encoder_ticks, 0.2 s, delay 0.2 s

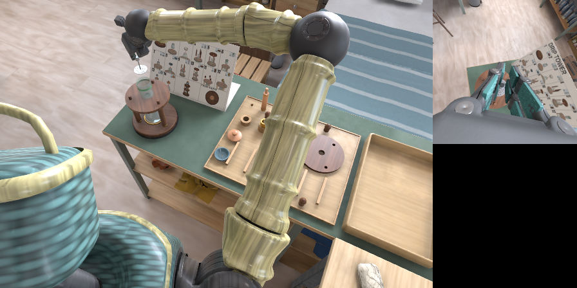R joints 122 23 65 101 90 44 46, 819 112 398, 51 38 -77, 60 -80 0, 13. Torso joints 687. Camera 1 -215 1065, 54 3 -84, 3 -100 -2
3438,2314,2791,3199,3067,2546,2569,13,687

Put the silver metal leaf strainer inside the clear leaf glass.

3413,2302,2768,3204,3010,2515,2614,0,687
